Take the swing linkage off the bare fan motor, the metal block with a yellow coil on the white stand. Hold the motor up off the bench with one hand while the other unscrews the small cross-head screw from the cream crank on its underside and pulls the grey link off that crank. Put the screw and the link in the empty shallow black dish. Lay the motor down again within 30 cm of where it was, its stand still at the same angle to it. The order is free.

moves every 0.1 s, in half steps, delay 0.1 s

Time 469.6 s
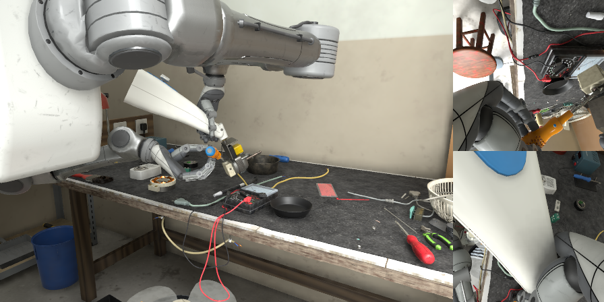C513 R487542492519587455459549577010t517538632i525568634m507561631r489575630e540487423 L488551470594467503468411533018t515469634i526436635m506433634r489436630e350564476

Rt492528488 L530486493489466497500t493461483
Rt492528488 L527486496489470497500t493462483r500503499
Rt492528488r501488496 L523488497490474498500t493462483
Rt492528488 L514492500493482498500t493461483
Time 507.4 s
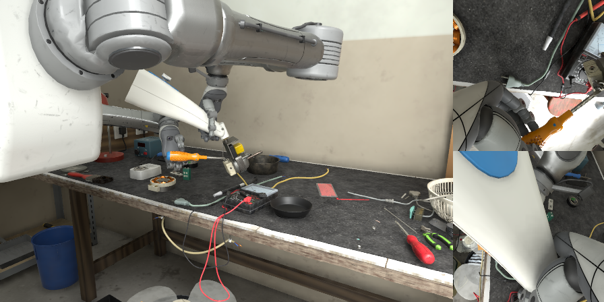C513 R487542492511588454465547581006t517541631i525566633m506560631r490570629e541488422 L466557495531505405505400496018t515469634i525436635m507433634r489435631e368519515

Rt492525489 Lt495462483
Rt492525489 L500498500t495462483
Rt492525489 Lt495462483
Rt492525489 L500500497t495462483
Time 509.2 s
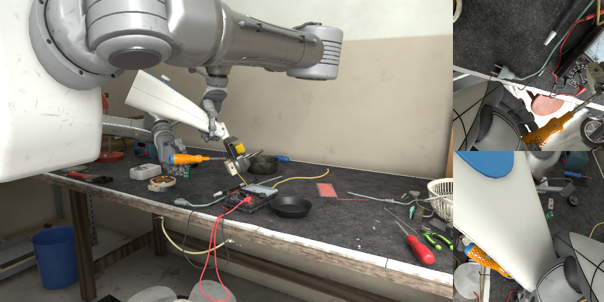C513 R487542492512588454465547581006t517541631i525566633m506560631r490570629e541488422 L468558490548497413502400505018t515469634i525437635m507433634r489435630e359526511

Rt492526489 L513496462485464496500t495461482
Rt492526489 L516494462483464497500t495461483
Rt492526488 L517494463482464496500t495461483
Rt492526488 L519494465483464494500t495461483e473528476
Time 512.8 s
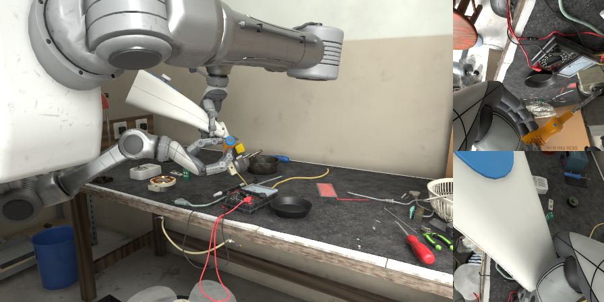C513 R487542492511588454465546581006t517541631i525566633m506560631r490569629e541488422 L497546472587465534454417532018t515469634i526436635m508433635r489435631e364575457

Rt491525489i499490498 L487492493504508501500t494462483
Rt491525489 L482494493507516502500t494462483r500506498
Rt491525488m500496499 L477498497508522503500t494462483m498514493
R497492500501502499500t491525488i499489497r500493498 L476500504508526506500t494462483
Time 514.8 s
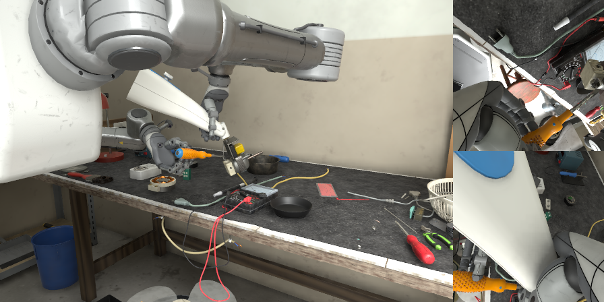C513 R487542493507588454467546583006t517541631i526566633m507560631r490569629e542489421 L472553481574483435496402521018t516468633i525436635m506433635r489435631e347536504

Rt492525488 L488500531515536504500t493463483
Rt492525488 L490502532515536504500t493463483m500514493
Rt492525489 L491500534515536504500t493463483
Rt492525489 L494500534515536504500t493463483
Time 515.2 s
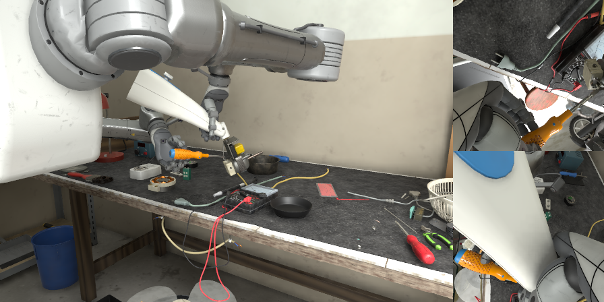C513 R487542493507588454467546583006t517541631i526566633m507560631r490569629e542489421 L467554488553493415503401510018t516468633i525436635m506433635r489435631e355529509

Rt492525489 L497498531514536503500t493463483
Rt492525489 L500498531514534503500t493463483
Rt492525489 L501496527514528503500t493463483
Rt492525489 L501496521511522503500t493463483
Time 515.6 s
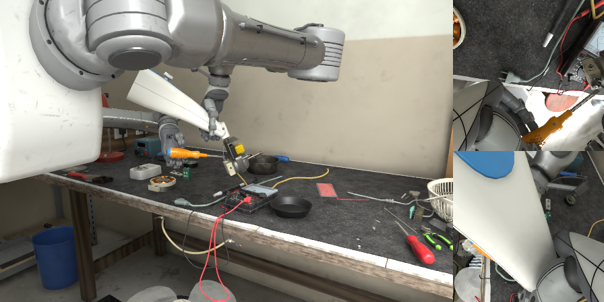C513 R487542493507588454467546583006t517541631i526566633m507560631r490569629e542489421 L466554494533501406506400501018t516468633i525436635m507432635r489435631e367523513

Rt492525489 L500496508507514502500t493463483
Rt492525489 L499498501t493463483
Rt492525489 Lt493463483
Rt492525489 Lt493463483
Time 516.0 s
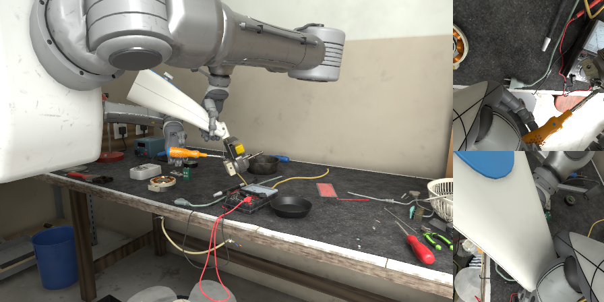C513 R487541493507588454467546583006t517541631i526566633m507560631r490569629e542489421 L466554498523506403507400495018t516468633i525436635m507432635r489435631e373519515

Rt492525489 L499498496t493463483
Rt492525489 L499500490500494497500t493463483
Rt492525489 L497500483499488496500t493463483
Rt492525489 L496502482499486496500t493463483
Rt492525489 L497504483499488496500t493463483
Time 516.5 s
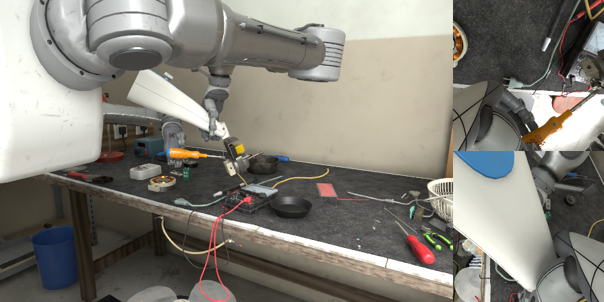C513 R488542493507588454467546583006t517541631i526566633m507560631r490569629e542489421 L466555496526506404506400496018t516468633i525436635m507432635r489435631e371520514

Rt492525489 L499504490499492496500t493463483
Rt492525489 L500504494t493463483
Rt492525489 L501500499t493463484
Rt492525489 L500500500t493463484
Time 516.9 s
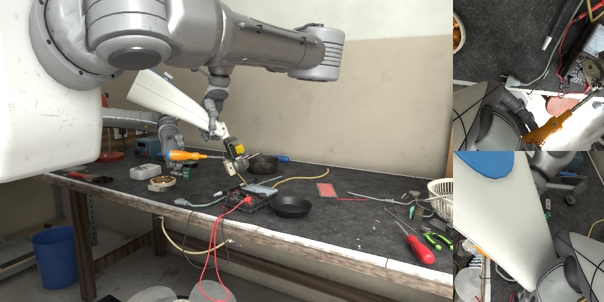C513 R487541493507588454467546583006t517541631i526566633m507560631r490569629e542489421 L466556495532504405503400497018t516468633i525436635m507432635r489435631e367523513

Rt492525489 Lt493463483
Rt492525489 L499498499t493463483
Rt492525489 Lt493463484
Rt492525489 L500500497t493463484
Rt492525489 Lt493463484
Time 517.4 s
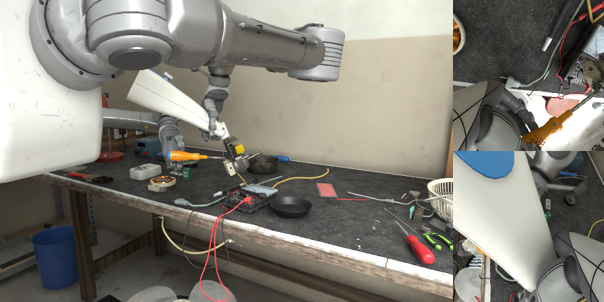C513 R487541493507588454467546583006t517541631i526566633m507560631r490569629e542489421 L466556495532504405503400497018t516468633i525436635m507432635r489435631e367523513

Rt492525489 L501500496t493463484
Rt492525489 Lt493463483
Rt492525489 Lt493463483
Rt492525489 Lt493463483
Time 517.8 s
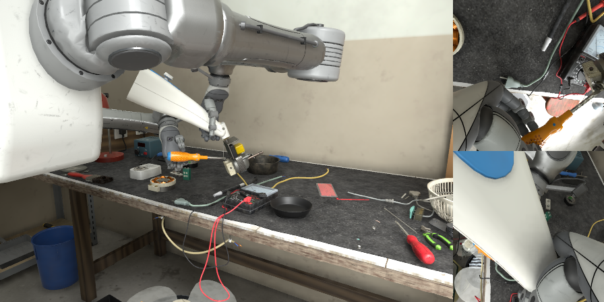C513 R488542493507588454467546583006t517541631i526566633m507560631r490569629e542489421 L466557495532504405503400497018t516468633i525436635m507433635r489435631e367523513

Rt492525489 Lt493463483
Rt492525489 L499498496500498500500t493463484
Rt492525489 L500498489497490500500t493463484
Rt492525489 L500498480493482498500t493463483
Rt492525489 L502500470490474498500t493463483e463522488
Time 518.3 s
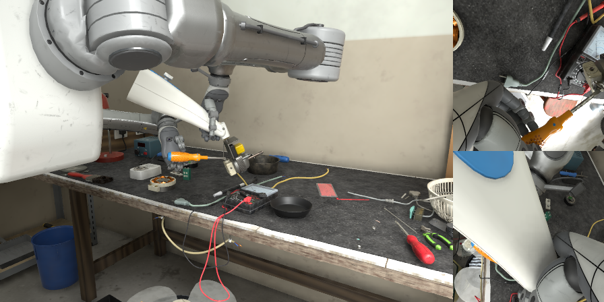C513 R488542493507588454467546583006t517541631i526566633m507560631r490569629e542489421 L466557494536503407503400499018t516468633i525436635m507433635r489435631e366524513

R499490499t492525489 L505500465489470497500t493463483e456526484
Rt492525489 L508498462486466497500t493463483e456532478
Rt492525489i498491498 L509496461485464496500t493462483e455536474
Rt492525489 L510496462485464496500t493462484
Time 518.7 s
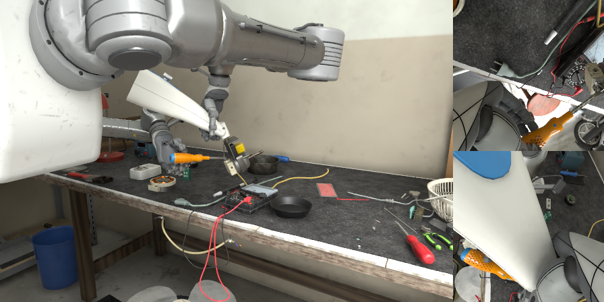C513 R488541493508588453467546582006t517541631i526566633m507560631r490569629e542488421 L468557488556494417500400507018t515469633i525436635m507433634r489435631e357529510

Rt492525489 L512496463485466496500t493462484r501504499
Rt492525489i499490497 L515494463485466496500t493462483
Rt492525489 L517494463485464496500t493462483i498516494
Rt492525489 L520492466485464496500t493462483
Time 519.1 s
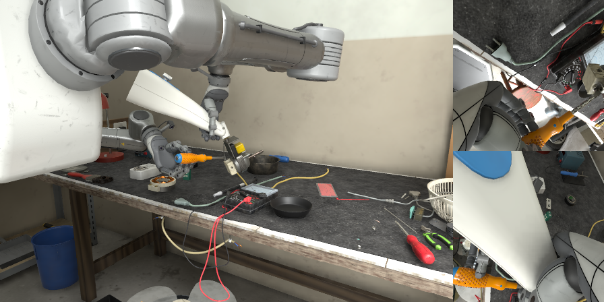C513 R488541493508588453467546582006t517541631i526566633m507560631r490569629e542488421 L472556482574485434494402517018t515469634i525436635m507433634r490435630e348535504

Rt492525489m500495498 L522490468485466496500t493462483
Rt492525489 L523490469486466494500t493462483i497515494
Rt492525489 L524490471486464494500t493462483
Rt492525489i498492499m499496498 L524490473487466496500t493462483
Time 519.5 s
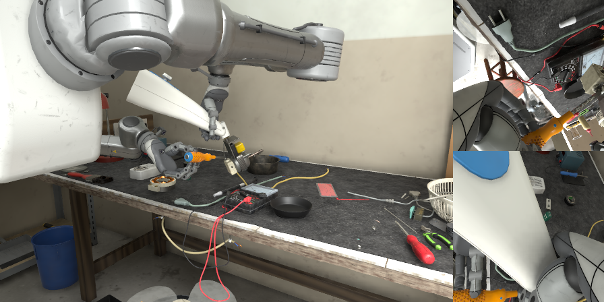C513 R488541493508588454467546582006t517541631i526565633m507560631r490569629e542488421 L477554477587477456486404524018t515469633i525437635m507433634r490435630e344540500

Rt492525489 L524490476486468497500t493462483
Rt492525489i498491498 L523490481489474497500t493462483
Rt492525489i498489497 L519490485492478497500t493462483
Rt492525489 L516492487493482498500t493462483
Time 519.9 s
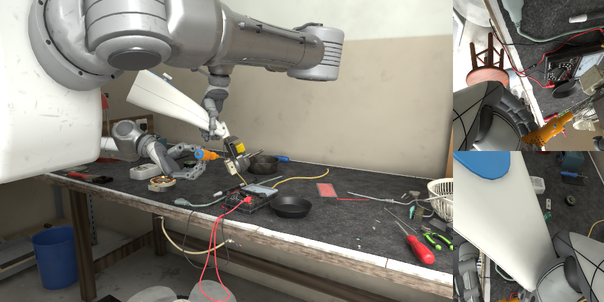C513 R488541493508588454467546582006t517541631i525567633m506560631r490568629e541488421 L482552474593472478478407529018t515469633i525436635m507433634r490435630e345540500

Rt492525489 L514492489493484498500t493462483
Rt492525489 L513490487493484498500t493462483e522488512
Rt492525489i499489497 L516490487493484498500t493462483e520506500
Rt492525489 L517490489492484497500t493462483e516542473
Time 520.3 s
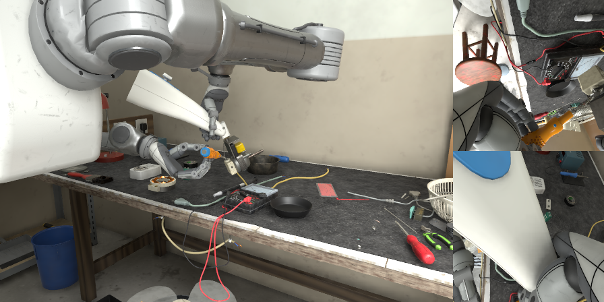C513 R488541493508588454467546582006t517541631i525567633m506560631r490568629e542488421 L485551472595470490474408530018t515469633i525436635m507433634r490435630e348537503

Rt492525489 L520490489492482497500t493462483e513576445
Rt492525489i498490498 L524488488492474497500t493462483e520602414
Rt492525489i498491498 L530486488489468497500t493462483e533610393
Rt492525489 L533484491487466496500t493462483e545608380
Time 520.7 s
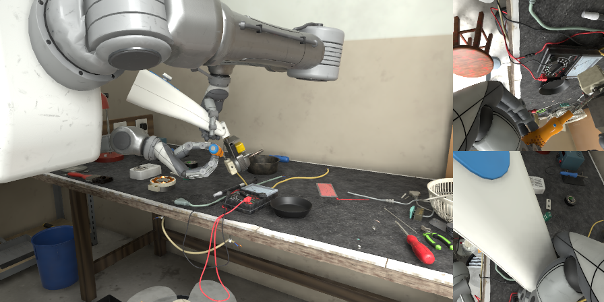C513 R488541493508588454467546582006t517541631i525566633m506560631r490568629e542488421 L490549471594468506467411531018t515469633i525436635m507433634r490435631e351550493

Rt492525489i499489497r499493498 L533484493485464496500t493462483e555596376
Rt492525489 L533484496485464496500t493462483
Rt492525489 L531484498487464496500t493462483
Rt492525489i498490498 L527484499489468497500t493462483
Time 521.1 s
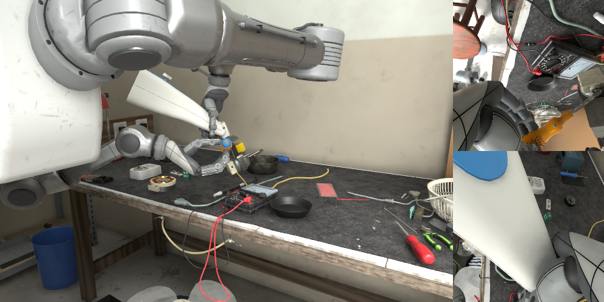C513 R488541493508588454466546582006t517541631i526566633m506560631r489568629e542488421 L496547472589467532458415531018t515469634i525436635m507433634r490435630e361570469

Rt492525489r500492498 L523488500490474496500t493462483
Rt492525489 L513492499494484497500t493462483i498516493
Rt492525489i498489497 Lt493462483
Rt492525489 Lt493462483
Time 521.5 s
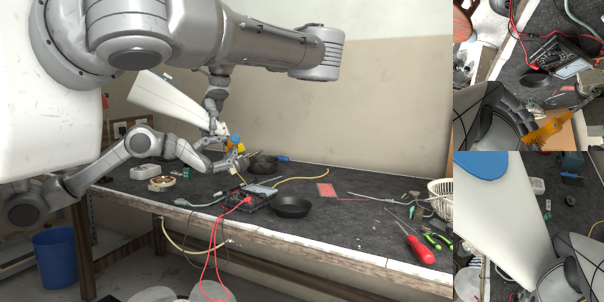C513 R488541493508589454466545582006t517541631i526567634m506560631r490569629e541489421 L500545473583468547452417529018t515469634i526437635m507433634r490435630e371577451

Rt492525489 Lt493462483i497515494
Rt492525489 L499496499501502499500t493461483
Rt492525489 L490500498504508499500t493461483
Rt492525489 L482504496507516502500t493462483
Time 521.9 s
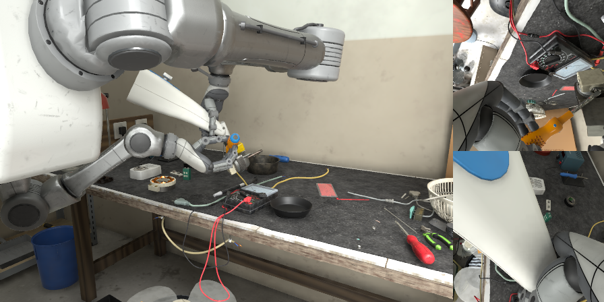C513 R488541493508589454466545582006t517541631i525566633m506560631r490568629e542489421 L500545473583468546452418530018t515469634i526437635m507433634r490435630e371577451

Rt492525489 L475504497510522502500t493462483
Rt492525489 L475502497510522502500t493462483
Rt492525489r499491497 L482496498507514502500t493462483
Rt492525489 L489492494504508501500t493462483
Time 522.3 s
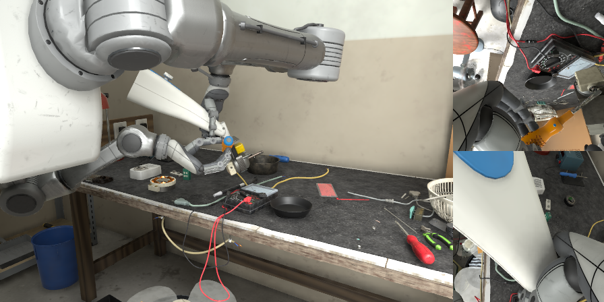C513 R488541493507588454467546583006t517541631i525566633m506560631r490568630e542489421 L496546472589467532457415531018t515469633i526437635m507433634r490435631e363572463

R499492499501502499500t492525489i499489497 L487490493506508500500t493462483
R499492499t492525489 L482494493507516502500t493462483
Rt492525489 L475500500510524502500t493462483
Rt492525489 L470506504513532504500t493462483e452412620
